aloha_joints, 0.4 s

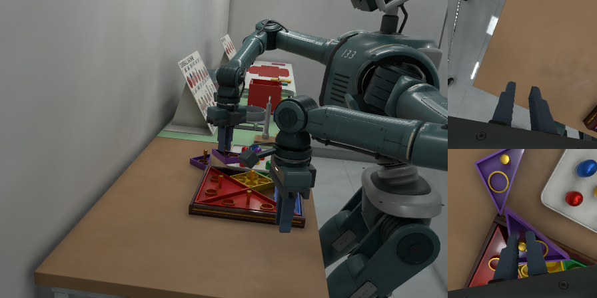R joints 101 32 -114 110 -87 70 -55, 410 -113 89, 0 0 -100, -76 -65 0, 12. L joints 105 108 -109 138 -96 90 -136, 244 395 121, 0 0 -100, 24 -97 0, 20. Torso joints 383. Base. Camera 297 1179 517, 8 -94 -32, -99 -11 8
[1.828, 1.886, -1.901, 2.402, -1.681, 1.574, -2.374, 0.18, 1.759, 0.563, -1.994, 1.915, -1.521, 1.219, -0.966, 0.11, 0.383, 0.000, 0.000, 0.000]

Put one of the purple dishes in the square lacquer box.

[1.828, 1.888, -1.900, 2.402, -1.681, 1.574, -2.374, 0.18, 1.711, 0.460, -1.982, 1.888, -1.551, 1.202, -1.086, 0.00, 0.383, 0.000, 0.000, 0.000]
